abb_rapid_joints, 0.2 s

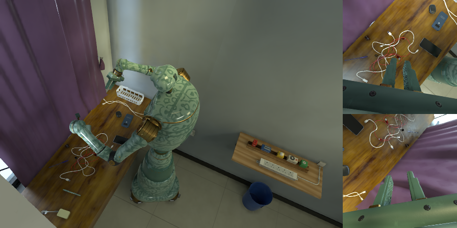R joints 45 30 -37 95 97 -94 92, 517 -109 694, 24 58 -77, 32 70 63, 30. L joints 26 24 -1 102 102 -139 11, 464 271 655, 21 -38 -90, -87 -50 1, 15. Torso joints 566. Base. Camera -275 935 2120, 16 -59 -80, -91 -40 12
T_ROB_R: MoveAbsJ [45.4,29.6,-37.3,94.6,96.7,-93.6,92.0], vmax, fine, tool0;
T_ROB_R: g_MoveTo 30.0;
T_ROB_L: MoveAbsJ [25.7,24.1,-1.3,102.3,102.3,-139.0,10.7], vmax, fine, tool0;
T_ROB_L: g_MoveTo 15.1;
Set_torso [565.7];
Set_base [0.0,0.0,0.0];

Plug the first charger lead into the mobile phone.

T_ROB_R: MoveAbsJ [47.0,28.7,-35.7,95.0,95.7,-107.2,93.0], vmax, fine, tool0;
Set_base [0.2,0.1,0.0];
